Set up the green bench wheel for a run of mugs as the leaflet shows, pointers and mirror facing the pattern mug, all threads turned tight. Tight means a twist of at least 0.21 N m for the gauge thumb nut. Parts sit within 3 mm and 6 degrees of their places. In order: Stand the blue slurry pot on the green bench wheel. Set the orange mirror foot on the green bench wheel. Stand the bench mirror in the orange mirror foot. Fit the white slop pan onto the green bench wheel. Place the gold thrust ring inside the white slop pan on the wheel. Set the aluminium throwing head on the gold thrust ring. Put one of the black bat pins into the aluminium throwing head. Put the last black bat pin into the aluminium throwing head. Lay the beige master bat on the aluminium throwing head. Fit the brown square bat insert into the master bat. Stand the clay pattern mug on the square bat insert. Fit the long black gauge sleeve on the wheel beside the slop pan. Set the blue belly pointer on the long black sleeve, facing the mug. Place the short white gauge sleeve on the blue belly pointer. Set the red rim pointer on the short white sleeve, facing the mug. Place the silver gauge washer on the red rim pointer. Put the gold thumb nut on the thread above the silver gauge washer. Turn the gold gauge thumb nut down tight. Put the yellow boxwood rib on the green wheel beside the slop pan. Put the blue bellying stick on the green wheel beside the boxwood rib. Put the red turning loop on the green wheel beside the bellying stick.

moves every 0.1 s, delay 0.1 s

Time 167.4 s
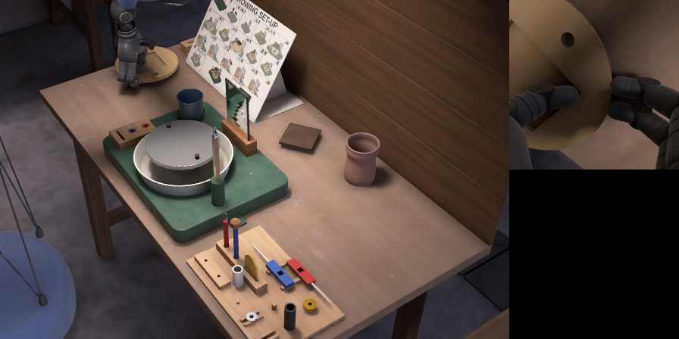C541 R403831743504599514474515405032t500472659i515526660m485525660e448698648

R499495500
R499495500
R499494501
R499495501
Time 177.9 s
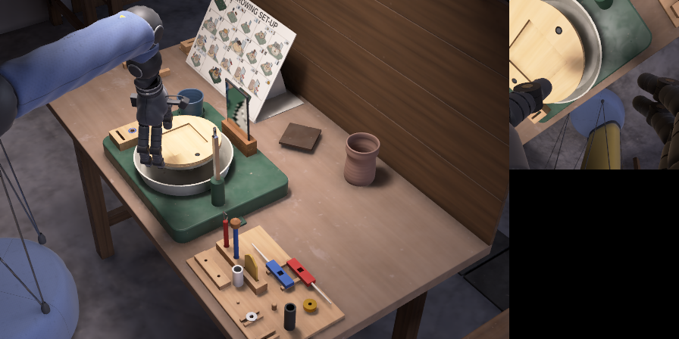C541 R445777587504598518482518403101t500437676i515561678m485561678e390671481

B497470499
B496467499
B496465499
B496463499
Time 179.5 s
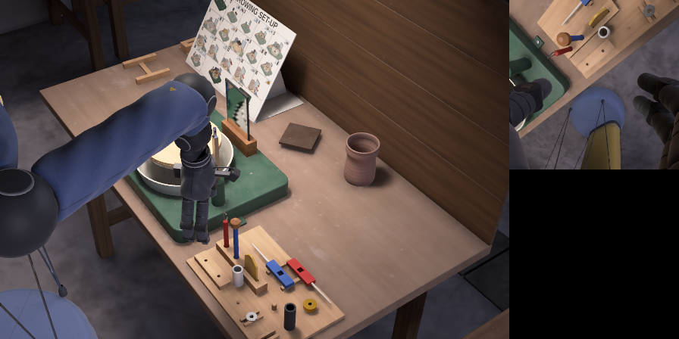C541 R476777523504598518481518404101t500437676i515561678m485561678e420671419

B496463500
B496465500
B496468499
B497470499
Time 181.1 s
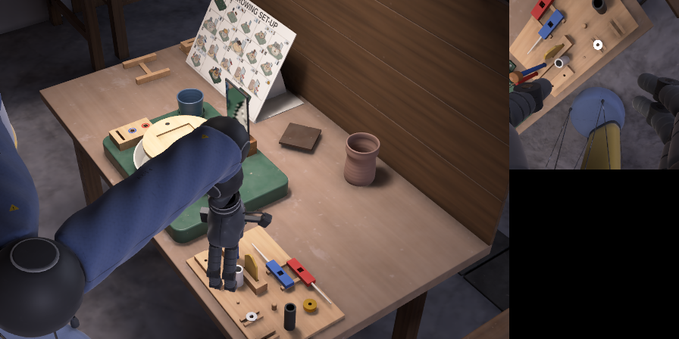C541 R489777497504598518481518404101t500437676i515561678m485561678e433671391

R500499501
R500498503
R501498505
R502498507500500501500
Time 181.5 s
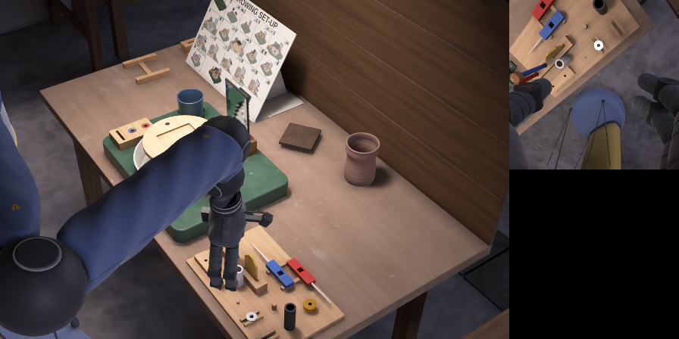C541 R489777498504598518481518404101t500437676i515561678m485561678e435671392

R503498509
R503498510
R504498511501500501500
R504498512
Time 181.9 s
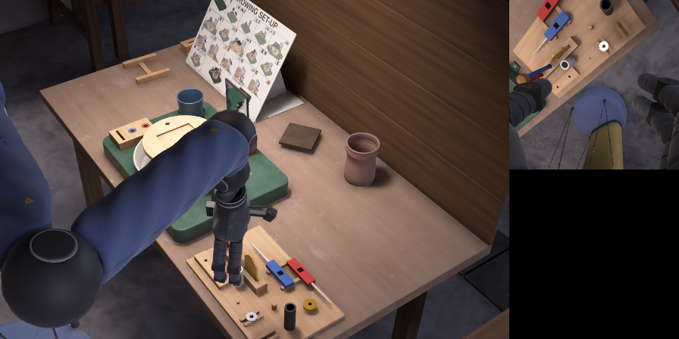C541 R491777502502598518480518404101t500437676i515561678m485561678e439670394

R505497513500500501500
R505497515500500501500
R506497517501500502500
R507497518
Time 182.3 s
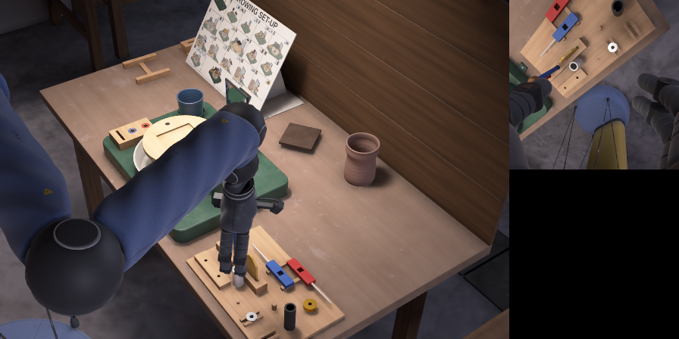C541 R494776508500598519480519404101t500437676i515561678m485561678e447669399

R507497519500500501500
R506496521500500502500
R507496522500500502500
R508495523500500502500
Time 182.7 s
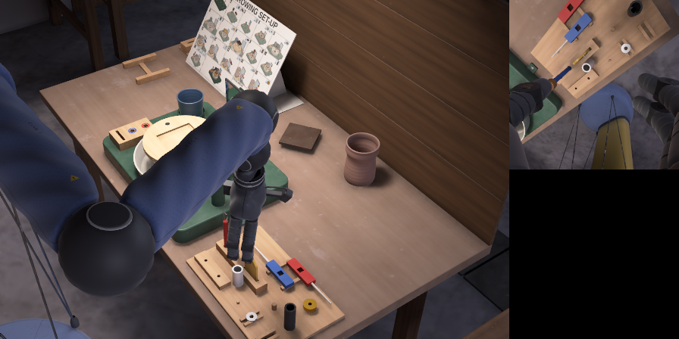C541 R498775518497598519479518404101t500437676i515561678m485561678e456668406

R507495525
R507495526500500502500
R507494526
R508494527499500502500e523487524
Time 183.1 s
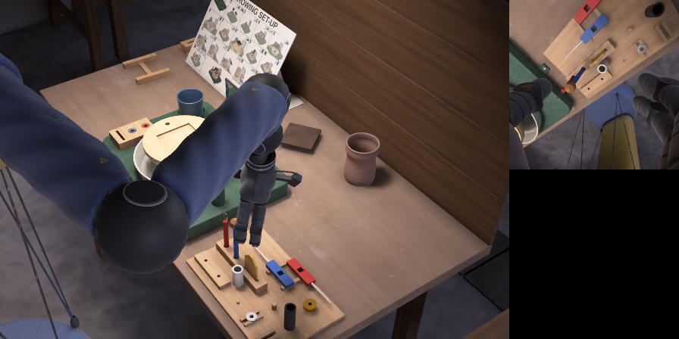C541 R502773529494598519479517404101t500437676i515561678m485561678e466667415

R507494528499500502500e525482528
R508492531499500502500
R507492531499500502500
R506492531
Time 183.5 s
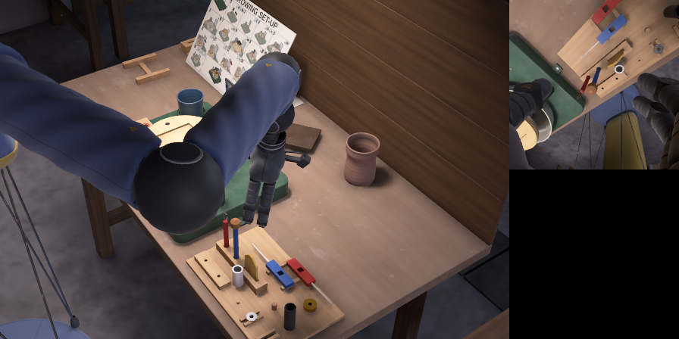C541 R506771542491598517478515404101t500437676i515561678m485561678e477661428

R505491532499500501500e521489529
R505491532498500502500e523486534
R505491533e521487535
R504491533499501501500e518487532
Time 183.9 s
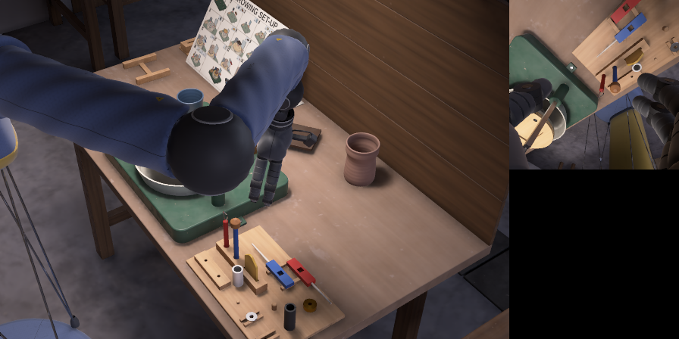C541 R508768554489598515478512403101t500437676i515561678m485561678e486655443

R503490533498501501500e518488535
R503489533498500501500e517487536
R502489534498500501500e516487538
R501489533498501501500e514486537
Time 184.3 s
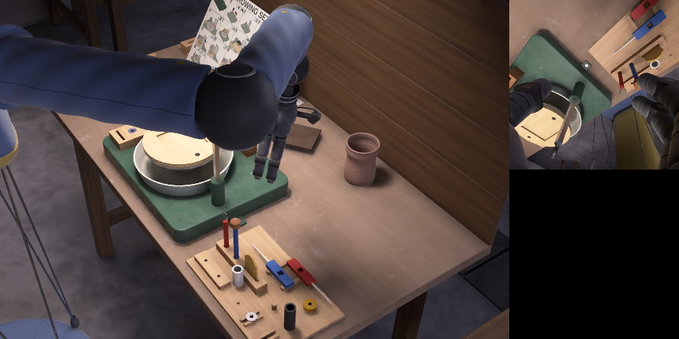C541 R510765569487598512477509403101t500437676i515561678m485561678e494649459

R500488533497501500500e513485538
R500489533497501500500e512486539
R500488534498501500500e510485539
R499488533498501500500e508484538
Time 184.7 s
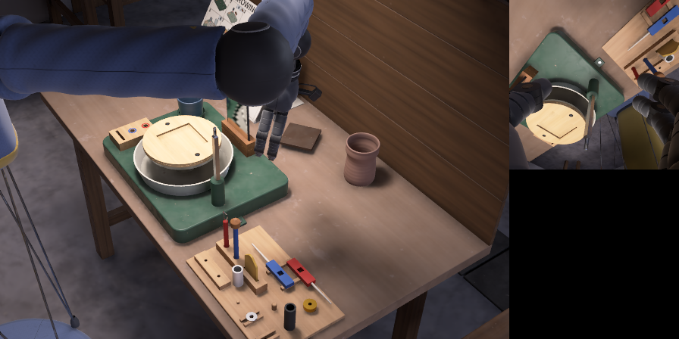C541 R511760583486599508475505403101t500437676i515561678m485561678e499641476

R497489533497501500500e507485538
R497488532497501500500e506486540
R497487532497501499500e504485539
R496488532497501499500e503486538
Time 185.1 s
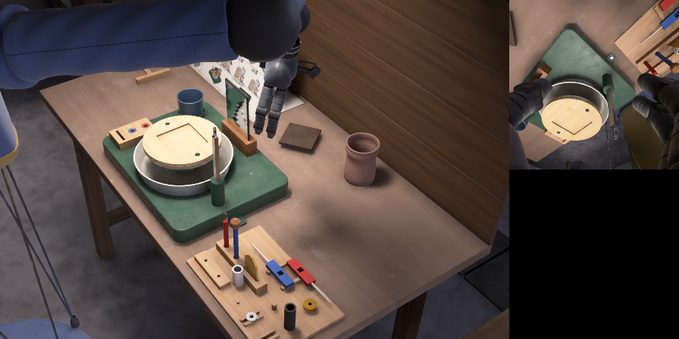C541 R510755599486599504473500404101t500437676i515561678m485561678e501634493

R494488531497501499500e501485538
R494488530498501499500e500486537
R494489529498501499500e499488535
R494489528497501499500e498488536
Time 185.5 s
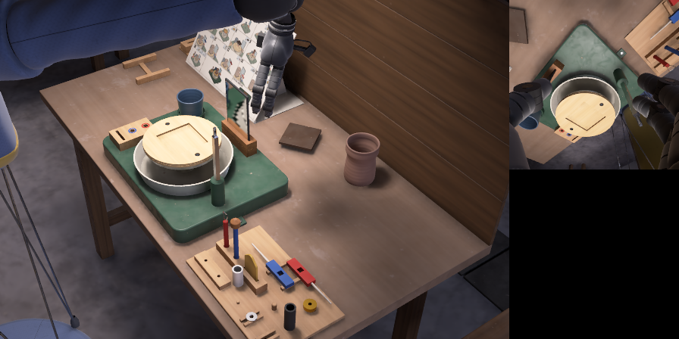C541 R508751611487599500472496404101t500437676i515561678m485561678e501627509

R494489527497501499500e496487536
R493489527498501498500e495487534
R492489525498501498500e495488532
R492490524498501498500e494489531
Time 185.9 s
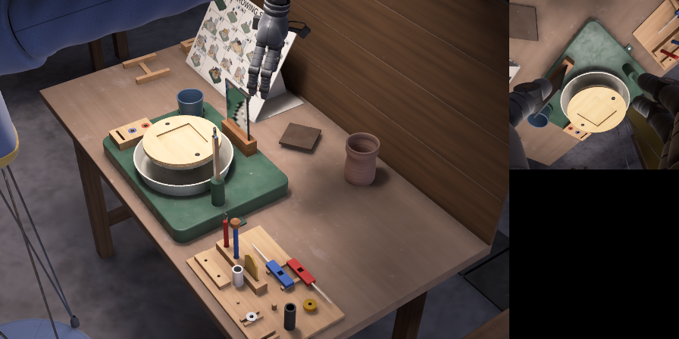C541 R506746622489599496470493405101t500437676i515561678m485561678e498621524

R492490523498501498500e494491530
R493491522498501499500e493491530
R493490521498501499500e493491528
R492492519498501498500e493493526
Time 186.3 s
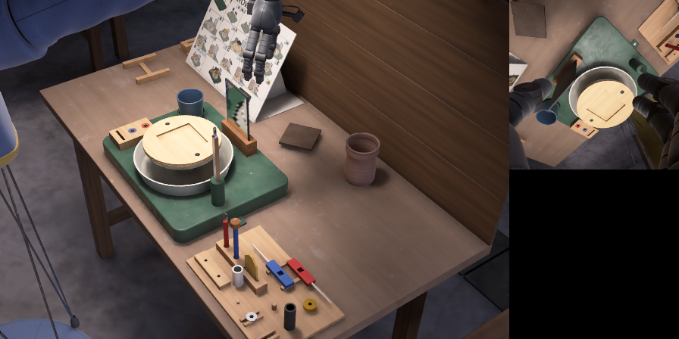C541 R503743631491599494469491405101t500437676i515561678m485561678e495615536

R492492518498501498500e493494524
R492493517e493495523
R492493516499501499500e493495521
R493493514499501498500e493495520
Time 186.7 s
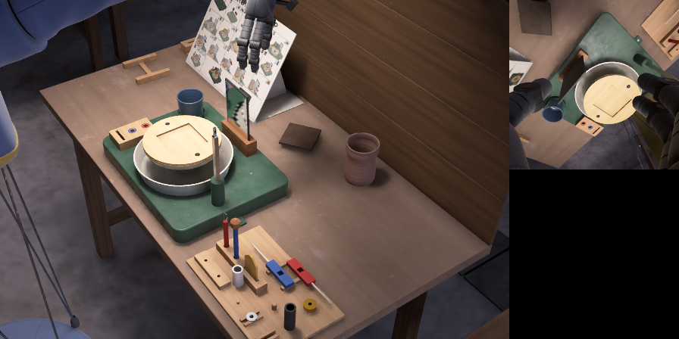C541 R501741638493599491467489406101t500437676i515561678m485561678e492612546

R493493513499501498500e493496519
R494494512499501499500e494497517
R494495511499501499500
R495496509
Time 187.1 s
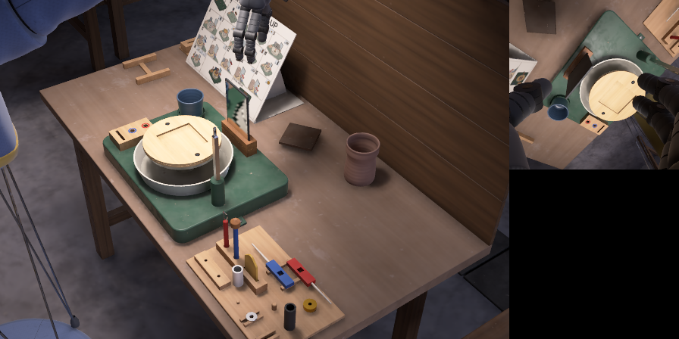C541 R499739643494599490465488407101t500437676i515561678m485561678e488609552

R495497507499500499500
R496497506
R496497505e496498509
R497497503500500499500
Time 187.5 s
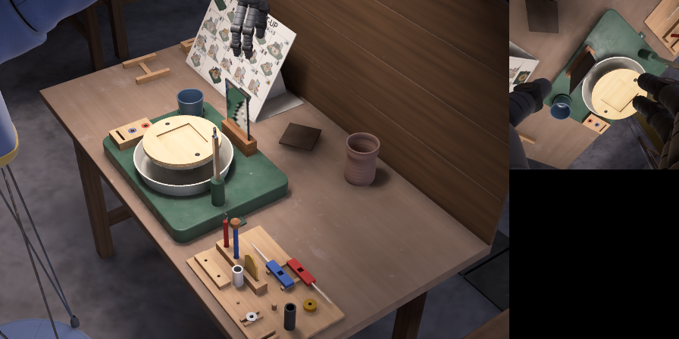C541 R498738646495599489465488407101t500437676i515561678m485561678e487608556

R497497502
hold
hold
hold
R505512505
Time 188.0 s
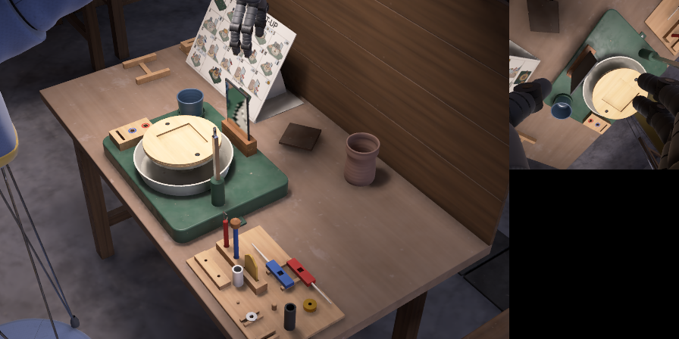C541 R497738646496599489465488407101t500437676i515561678m485561678e486607556

R511525509
R515536512
R519541514
R519544514e510547519
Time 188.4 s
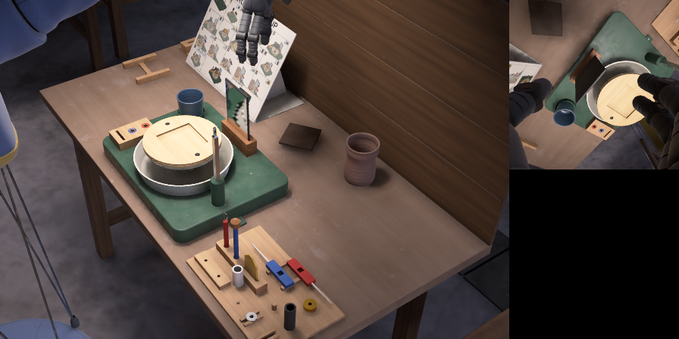C541 R503750650495599488465487407101t500437676i515561678m485561678e488618564

R519544514e509548518
R519544512
R518543513
R518544513e502551521
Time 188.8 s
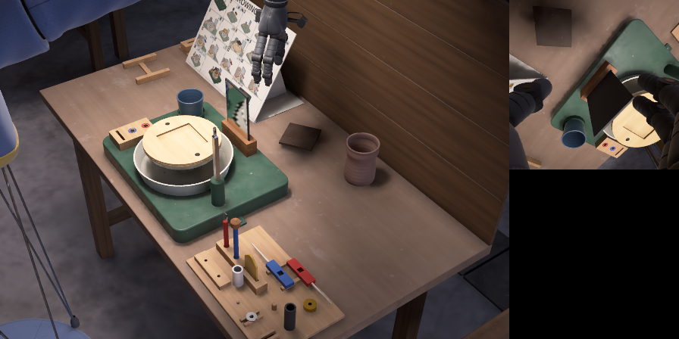C541 R512769656495599488465487407101t500437676i515561678m485561678e490636573

R519544513e501552519
R519546513501501499500
R518545514
R517545513e490553524
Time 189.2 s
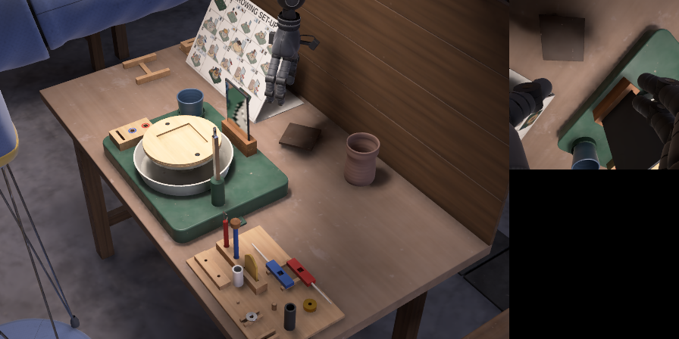C541 R521789662494599488465487407101t500437676i515561678m485561678e489656582

R518544512e488556525
R517545512e482554530
R517543513e475557532
R513538511e473556532
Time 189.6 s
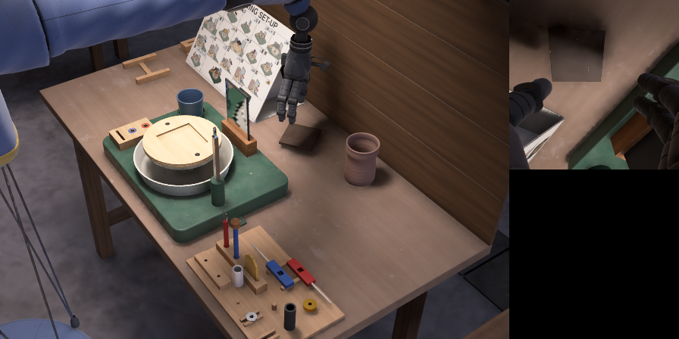C541 R530809668494599488465487407101t500437676i515561678m485561678e482678594

R510528508
R505515504
hold
hold
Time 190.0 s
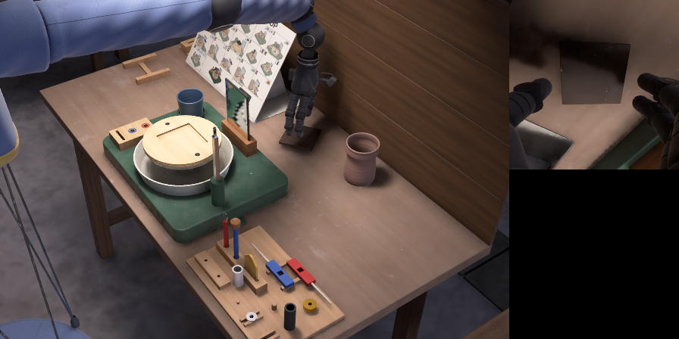C541 R534820671495599488464487407101t500437676i515561678m485561678e475689600

hold
hold
hold
hold
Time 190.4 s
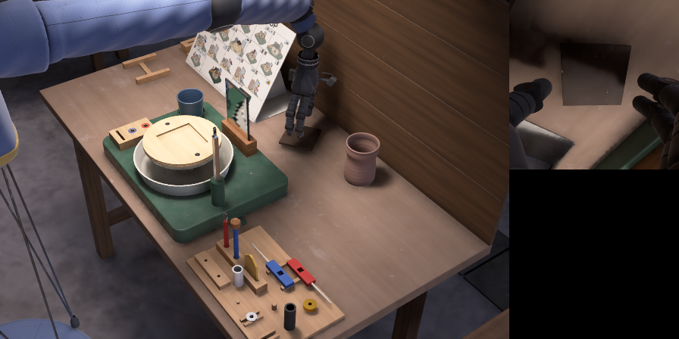C541 R534820671496599489465488407101t500437676i515561678m485561678e476688600

R498499498
hold
hold
hold
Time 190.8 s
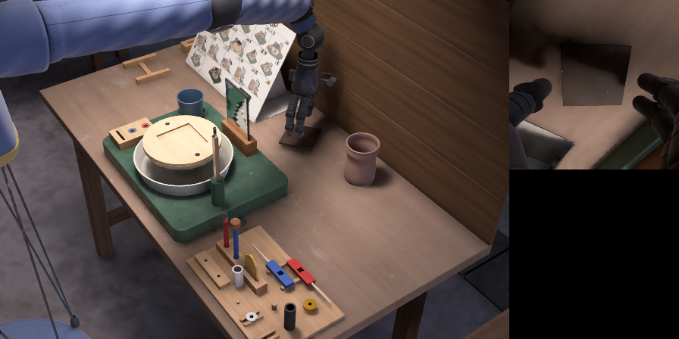C541 R534820670496599489465488407101t500437676i515561678m485561678e476688599

R498508499
R498517499500500499500
R496521500
R498516500
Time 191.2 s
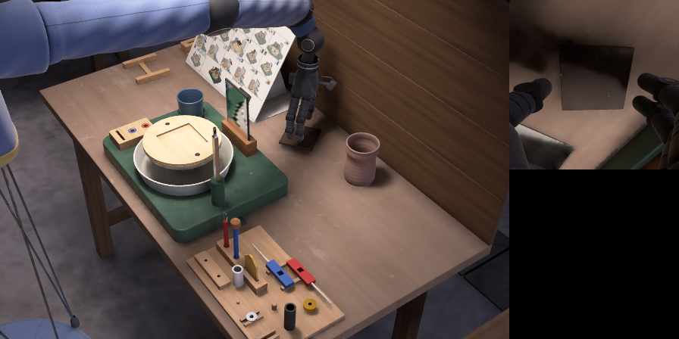C541 R534825670496599489464488407101t500437676i515561678m485561678e473694602

R498509498
hold
hold
Rt500505500i500495500m500495500
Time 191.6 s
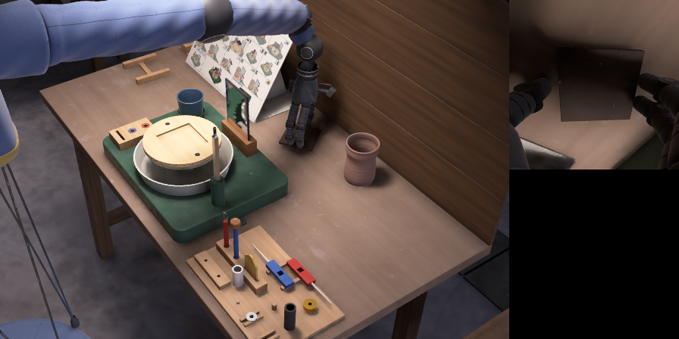C541 R534829671496599489464488407101t500437676i515561678m485561678e471697603

Rt500513500i500487500m500487500
R497499499
Ri500494500m500494500
Rt500495500i500499500m500498500
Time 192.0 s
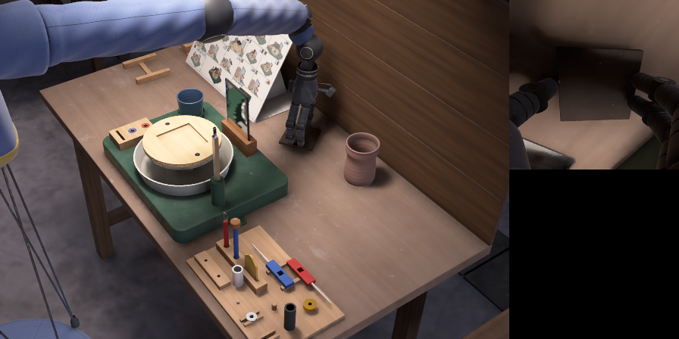C541 R534829671496599489464488407081t500447676i515551678m485551678e471697603

R497499498t500498500i500498500m500498500
Rt500499500i500497500m500497500
Rt500508500i500491500m500492500
Rt500509500i500491500m500491500
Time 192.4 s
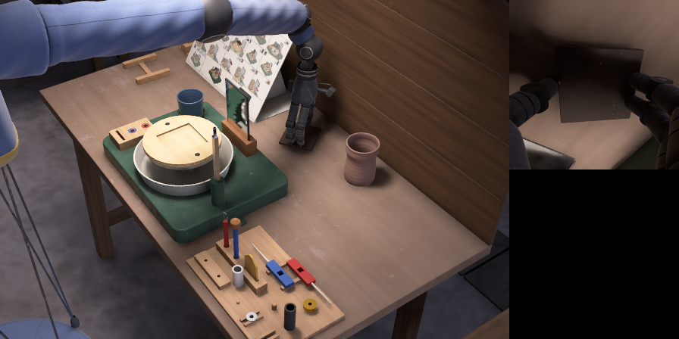C541 R534829671496599489464488407081t500446676i515549678m485549678e471697603

Rt500509500i500491500m500491500
Rt500509499i500492497m500492497
Rt500505499i500495496m500495496
Rt500503500i500497496m500497495
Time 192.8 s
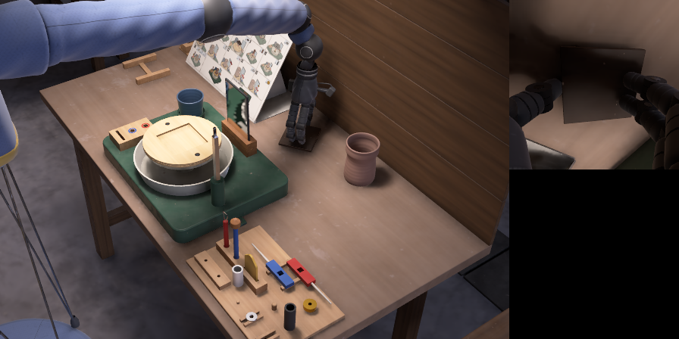C541 R534829671496599489465488407065t500453676i515541676m485540676e471697603

Rt500500501i500501497m500501497
R497496498t500495501i500507500m500507500
R497493498t500486501i500517504m500518504
R498494498t500481500i500522505m500518504
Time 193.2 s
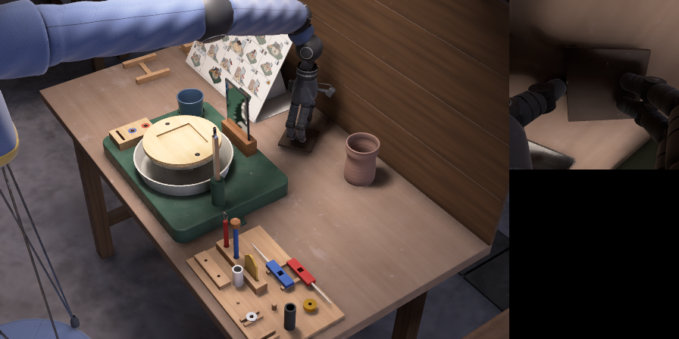C541 R534828671496599489465488407073t500450677i515545675m485545674e472696602

Rt500484499i500519503m500517503
Rt500491499i500511501m500512502
hold
hold
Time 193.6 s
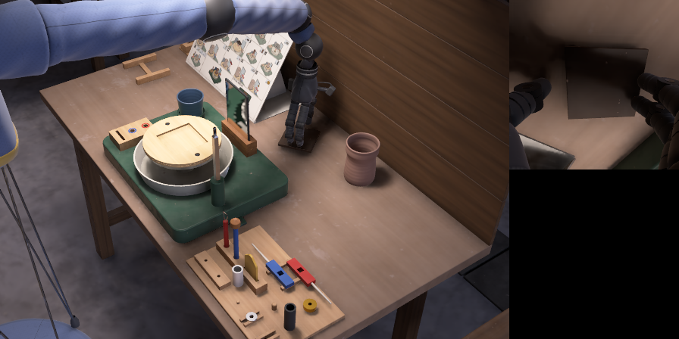C541 R534828671496599489464488407107t500435676i515564678m485564678e472695602

hold
R497498497
hold
hold
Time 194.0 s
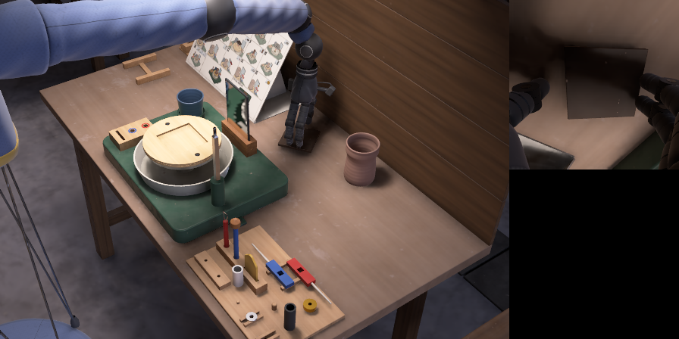C541 R534828670496599489465488407107t500434676i515564678m485564678e473695601

hold
R496499495500499500500t500502500i500499500m500498500
R495499492
R496501492500499500500t500501500
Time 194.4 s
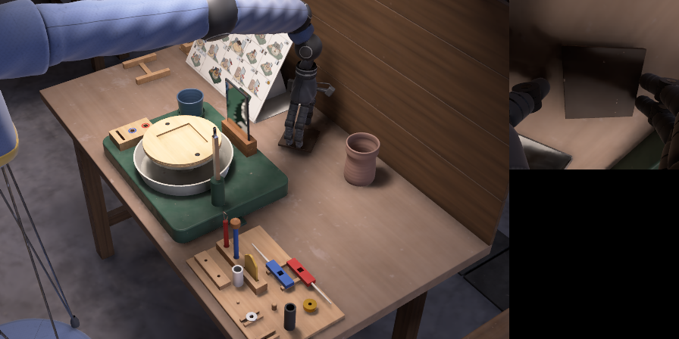C541 R534828669497599489465488407105t500436676i515564678m485563678e475693599

R496504495i500499500
hold
hold
hold
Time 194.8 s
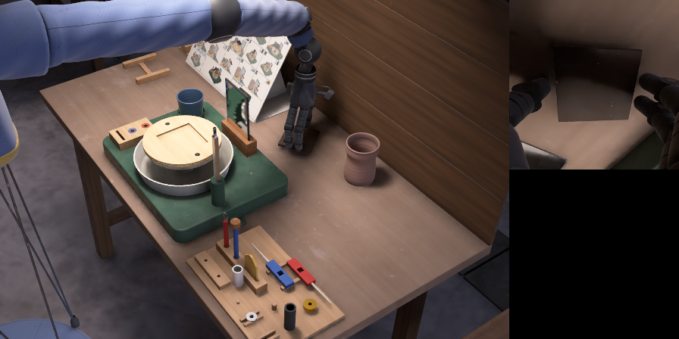C541 R533829668496599489466488407105t500436676i515563678m485563678e475694598

hold
R498499500
R498500501t500504500i500496500m500496500
Rt500512500i500488500m500488500
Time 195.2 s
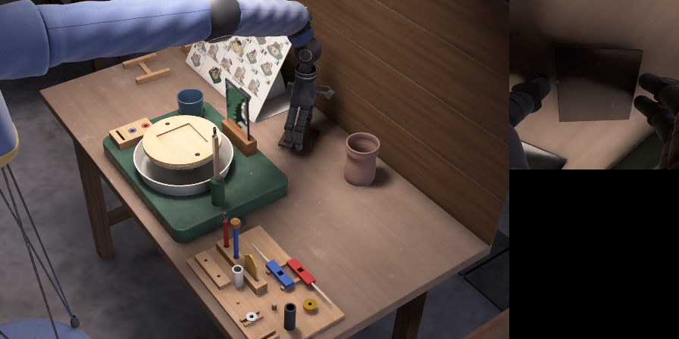C541 R533829668496599489466488407104t500436676i515562678m485562678e475695599

Ri500488500
Rt500509500i500495500m500501500
Rt500496500i500501500m500501500
Rt500498500i500499500m500499500
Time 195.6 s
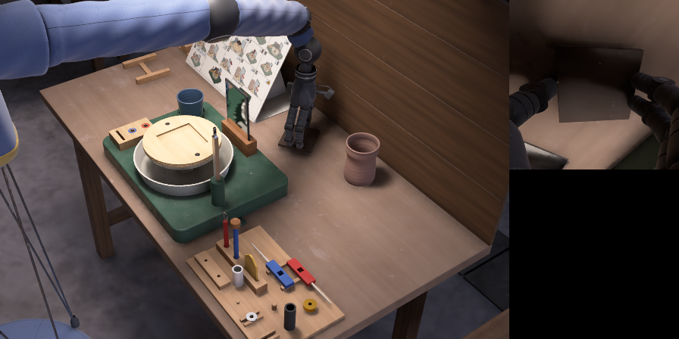C541 R533829669496599489466488407088t500445676i515555678m485557678e474695599

Rt500503500i500494500m500492500
Rt500507500i500493500m500491500
Rt500509500i500491500m500491500
Rt500510500i500490500m500491500
Rm500491499
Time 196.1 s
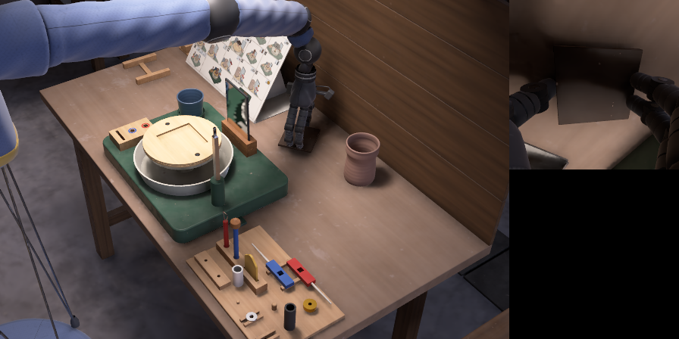C541 R533829669496599489466488407085t500445677i515552678m485552678e474695599

Ri500490499
hold
Rm500491499
R498499500
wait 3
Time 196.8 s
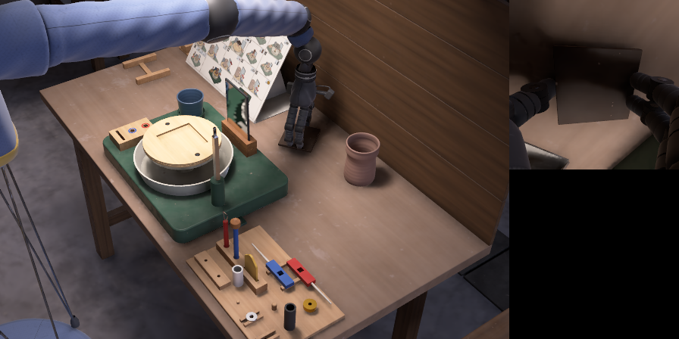C541 R533830669496599489466488407085t500445677i515552678m485552678e474695600

R498491499
R497482499
R492472498500502500500
R485466497500504500500
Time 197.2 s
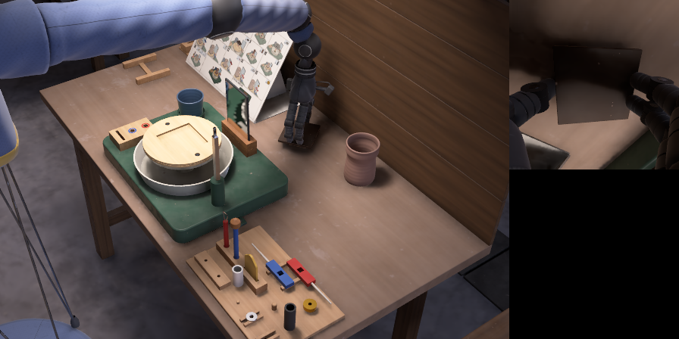C541 R532823669497599489465488407085t500445677i515552678m485552678e478689596

R480457497501505500500
R477451497501506500500
R475448497500507500500
R475449498500507500500
